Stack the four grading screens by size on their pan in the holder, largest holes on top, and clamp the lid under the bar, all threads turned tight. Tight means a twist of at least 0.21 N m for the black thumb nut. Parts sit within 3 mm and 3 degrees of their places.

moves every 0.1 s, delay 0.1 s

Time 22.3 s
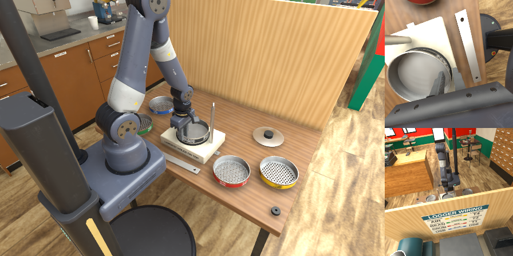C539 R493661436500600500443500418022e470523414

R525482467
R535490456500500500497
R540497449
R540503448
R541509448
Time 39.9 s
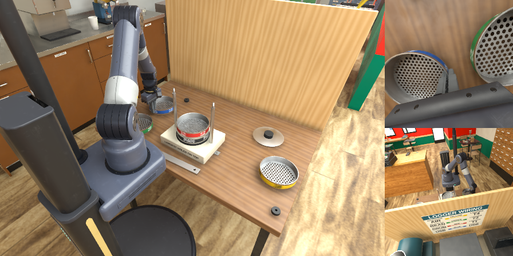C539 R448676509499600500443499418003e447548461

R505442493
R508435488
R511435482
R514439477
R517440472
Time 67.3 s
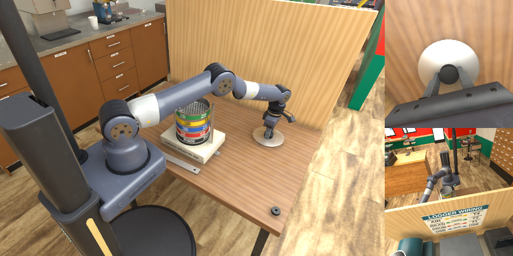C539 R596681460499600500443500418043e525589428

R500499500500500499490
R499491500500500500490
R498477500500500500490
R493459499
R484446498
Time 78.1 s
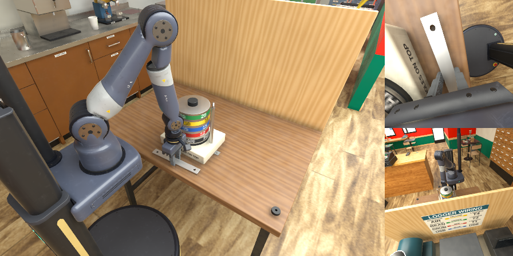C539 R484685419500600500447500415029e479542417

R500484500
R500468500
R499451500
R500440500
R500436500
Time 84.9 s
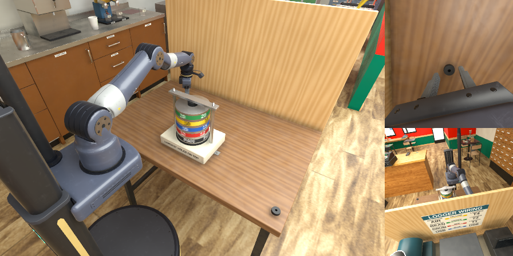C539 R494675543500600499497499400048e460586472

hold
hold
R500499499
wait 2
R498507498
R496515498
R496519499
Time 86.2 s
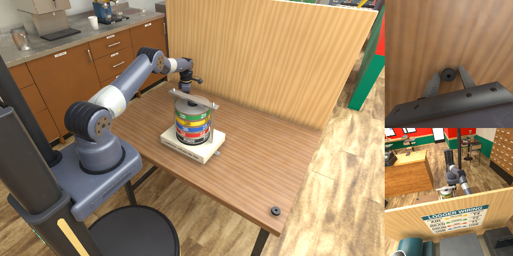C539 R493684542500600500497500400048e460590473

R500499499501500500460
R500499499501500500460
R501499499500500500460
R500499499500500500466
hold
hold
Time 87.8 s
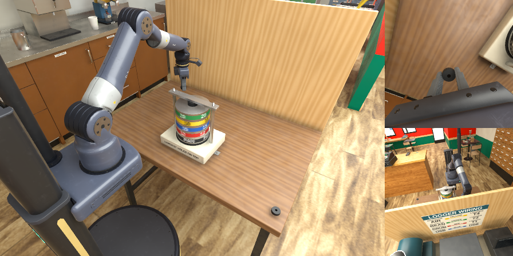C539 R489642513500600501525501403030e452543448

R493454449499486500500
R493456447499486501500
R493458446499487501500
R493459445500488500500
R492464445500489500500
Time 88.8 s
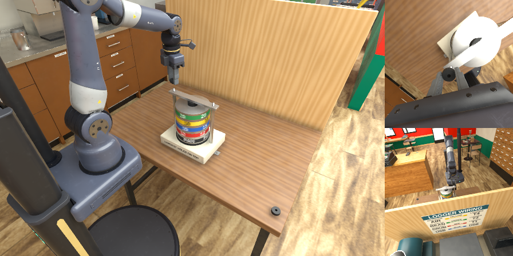C539 R482614466500600500558500418030e433519408

R500501499
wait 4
R500500500
hold
hold
hold
R500501500
R500503500
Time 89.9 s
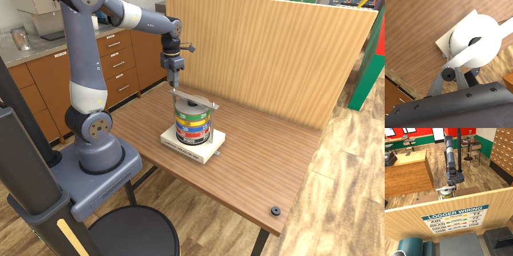C539 R482615466500600500558500419030e434519409

R500505499
R499506499
R499506499
R500505500
R500505500
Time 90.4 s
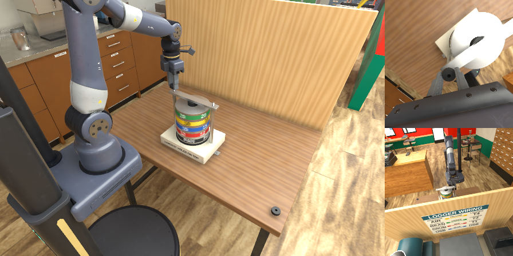C539 R482618466500600500558500419030e435519410

R500506499
R500505499
R499504499
R499502499
hold
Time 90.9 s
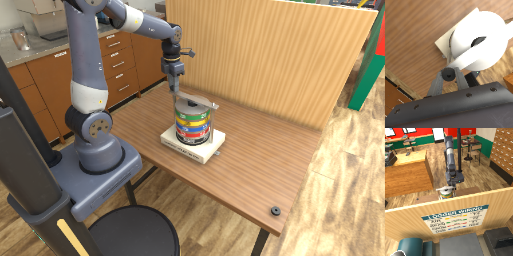C539 R482620466500600500558500419030e435519410

hold
R499502499500524500500
R499502499500548500500
R499502499500556500500
R499502499499558500500
R499502499499558500500
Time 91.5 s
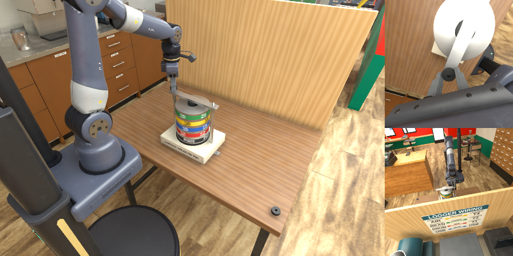C539 R482620466500600501475501403030e435519410

R499501499499558500500
R499501499499558500500
R499501499499558500500
R499501499499559500500
R499501499499559500500
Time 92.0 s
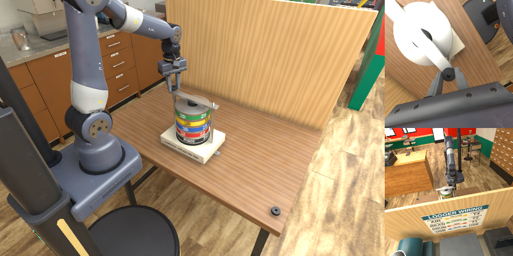C539 R482620466500600500406500466030e435519410

R499501499500559500500
R499501499500558500500
R499501499499558500500
R499501499499559500500
R499501499499559500500
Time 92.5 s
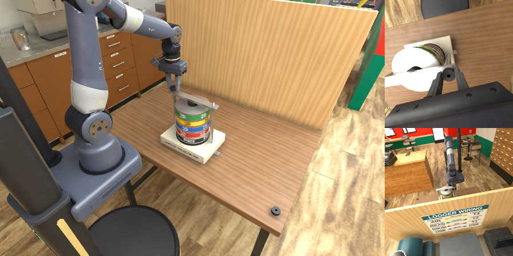C539 R482620466500600500426500567030e435519410

R499501499499558500500
R499500499499558500500
R499500499499558500500
R499500499499558500500
R499500499499558500500
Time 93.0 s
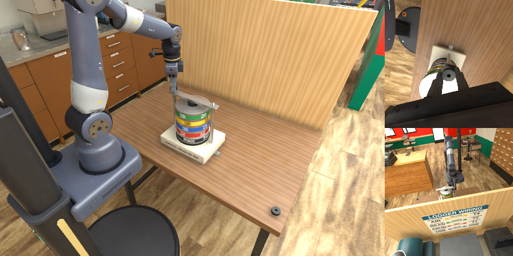C539 R482620466500600501523499597030e435519410

R499500499499559500500
R499500499499558500500
R499500499499557500500
R499500499499557500500
R499500499499557500500
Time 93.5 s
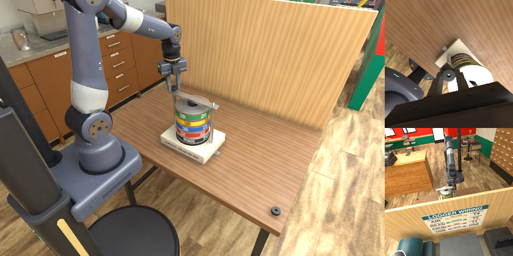C539 R482620466500600500597500525030e435519410

R499500499500556500500
R499500499500546500500
R499500499500533500514
R499500499500517500509
R499499499500506500500
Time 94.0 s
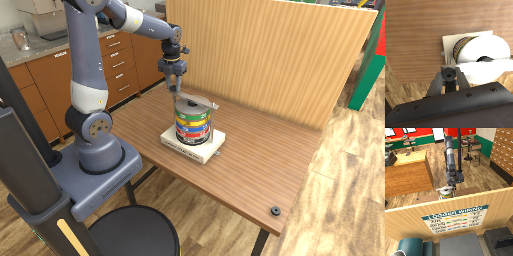C539 R482620466500600501589500455043e435519410

R500499500
hold
hold
hold
R500500499500476500500
R500500499500452501500
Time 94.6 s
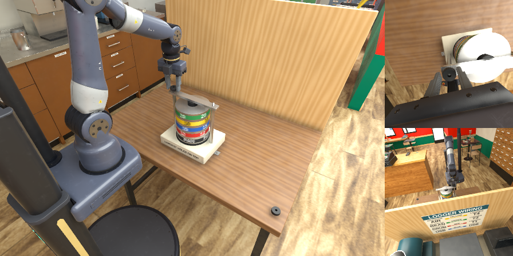C539 R482620466500600500591500458039e435519410

R500500499500443501500
R500499499500443500500
R500499499500442500500
R500500500500442500500
R500500500501443501500
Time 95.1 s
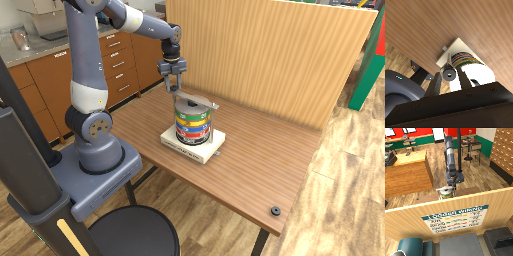C539 R482620466500600500581500559039e435519411

R500500499500442501500
R500499499500442500500
R500499500500441500500
R500500499500442501500
R500500499500443501500
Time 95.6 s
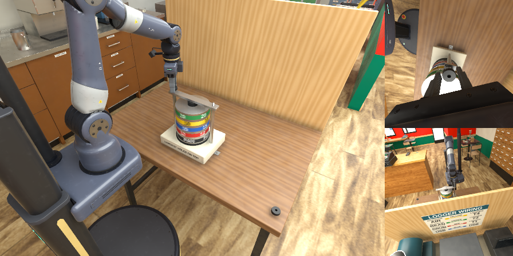C539 R482620466500600499476501597039e435519411

R501500499501442501500
R500499499501442500500
R500500499500442500500
R500500500500442500500
R500500500500443500500
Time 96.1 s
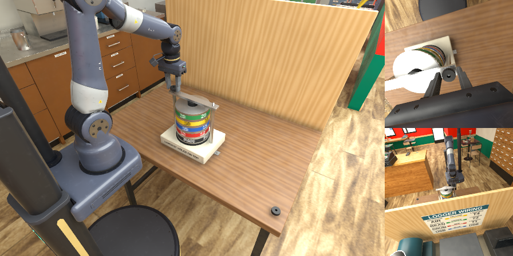C539 R482620466500600500406500534039e435519410

R500499499500442500500
R500499499500442500500
R500500499500443501500
R500500500500442501500
R500500500500442500500
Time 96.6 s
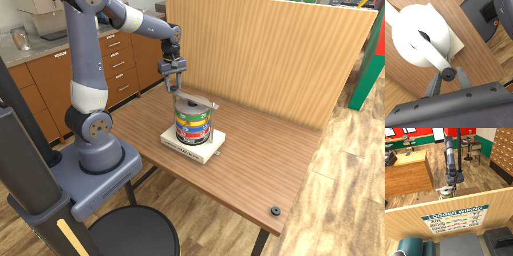C539 R482620466500600500425500434039e435519411

R500499499501442500500
R500499499501442500500
R500500499500442500500
R500500500500444500500
R500500500500454501500
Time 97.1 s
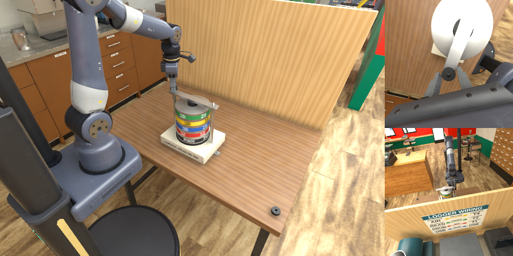C539 R482620466500600500523500403039e435519410

R500499499500467500461
R500499499500483500500
hold
hold
hold
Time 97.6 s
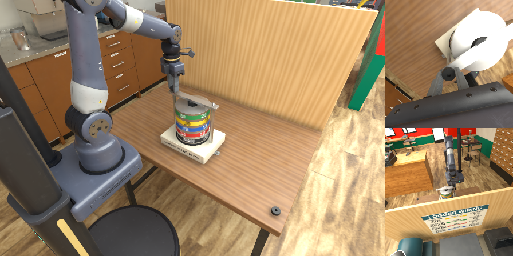C539 R482620466500600500560500420030e435519410

hold
R500500500500524500500
R500500500500548500500
R500500500500557500500
R500500499500558499500
R500500499500558499500
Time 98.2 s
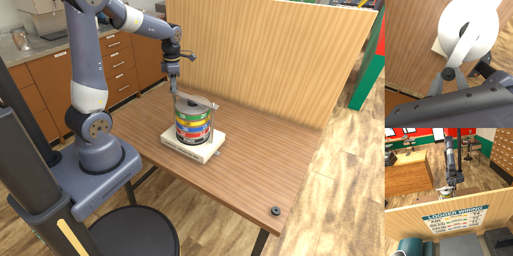C539 R482620466500600500497500400030e435519410

R500500499500558500500
R500500499500558500500
R500500499499558500500
R500500498499558500500
R500500498499558499500
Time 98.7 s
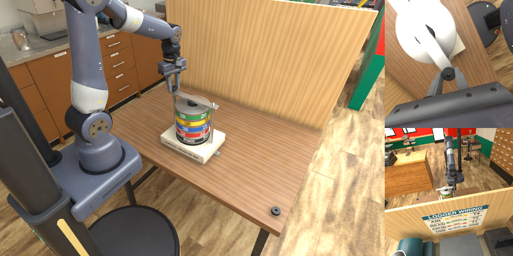C539 R482620467500600500410500455030e435519411

R499500498499558499500
R499500498499558500500
R499500498500558500500
R499500498499558499500
R499500498499558500500
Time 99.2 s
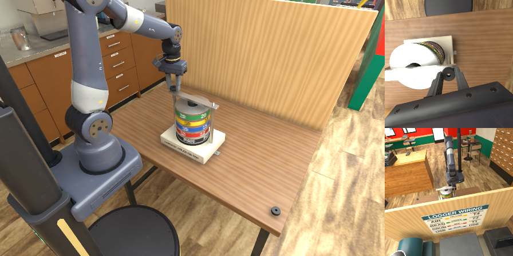C539 R483620467500600500419500558030e435519411

R498500498499558500500
R498500498499558500500
R498500499499558500500
R498500499499558500500
R498500499499558500500
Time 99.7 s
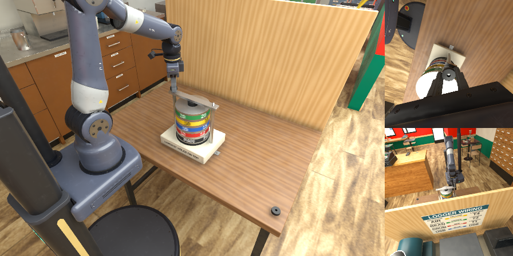C539 R483620466500600500512500599030e435519410

R498500499499558500500
R498500499499557500500
R498500500500558500500
R498500500500559500500
R498500500500558500500
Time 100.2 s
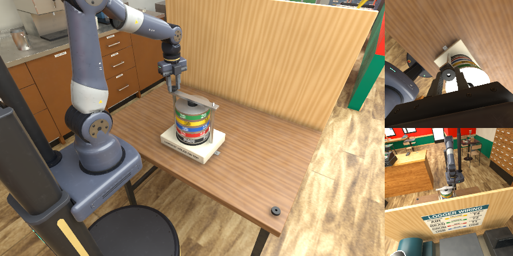C539 R482620466500600500594500535030e435519410

R499500500500555500500
R499500500500546500500
R499500500500532500515
R499500500500517500509
hold
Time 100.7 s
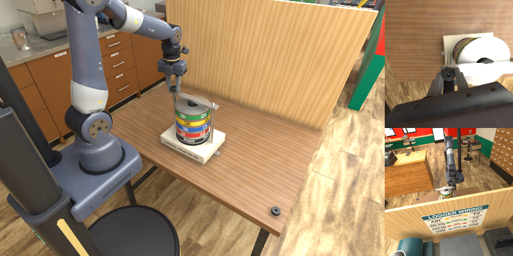C539 R482620466500600501589500455039e435519410

R500500499500501500500
hold
hold
R500499500
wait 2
R500500499500476500500
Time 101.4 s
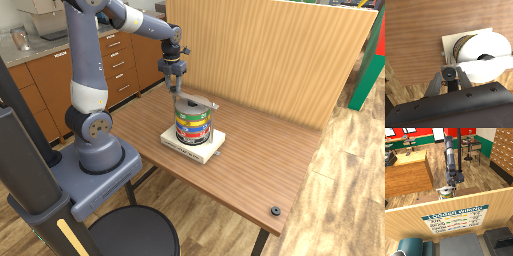C539 R482620466500600501589500454039e435519410

R500500499500452500500
R500500499500443500500
R500500499500442500500
R500499500500442501500
R500499500500442501500
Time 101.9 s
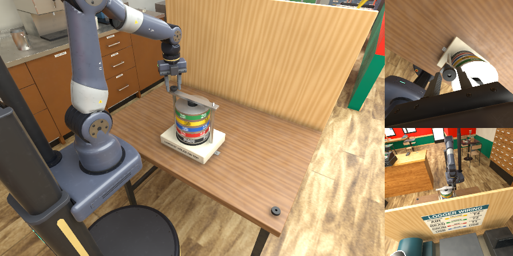C539 R482620466500600500587500549039e435519411

R500500499500442500500
R500500499501442500500
R500499499500442501500
R500500499500442501500
R500500500500442500500
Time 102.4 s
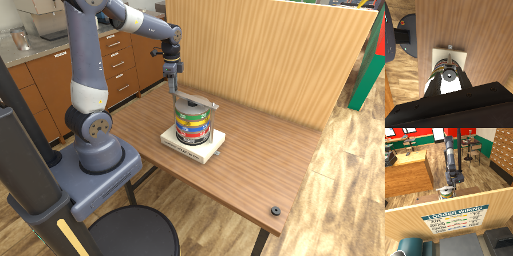C539 R482620466500600500497500600039e435519411

R500500500500442500500
R500499499500442501500
R501500499500442501500
R501500499501442500500
R500500500501443500500
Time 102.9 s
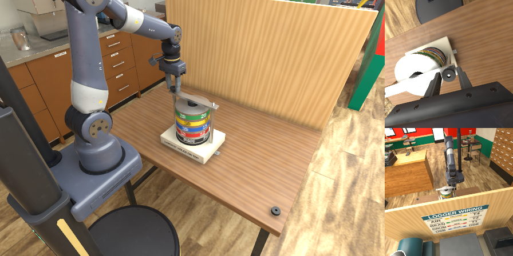C539 R482621466500600500410500544039e435519411

R499499499500443500500
R500499499500442500500
R500499499500441500500
R500500500500442501500
R500500500500442501500
